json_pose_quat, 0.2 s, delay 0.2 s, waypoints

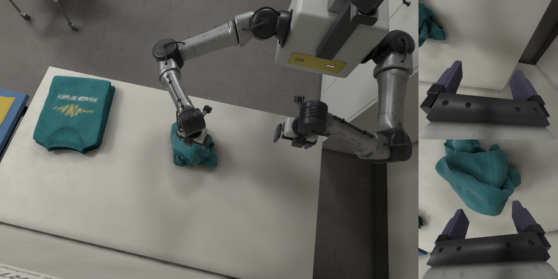R 471 -405 191, -1 0 -100, 16 99 0, 86. L 443 -71 329, 0 0 -100, 0 100 0, 94. Base. Camera 794 -305 1138, -34 -4 -94, -21 98 3
{"right": {"position": [0.471, -0.405, 0.191], "rotation": [0.003, -0.082, -0.997, 0.001], "gripper": 0.086}, "left": {"position": [0.443, -0.071, 0.329], "rotation": [0.000, -0.001, 1.000, 0.000], "gripper": 0.094}, "base": [0.000, 0.000, 0.000]}

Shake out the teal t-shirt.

{"right": {"position": [0.482, -0.404, 0.121], "rotation": [-0.001, -0.072, -0.997, 0.000], "gripper": 0.089}}
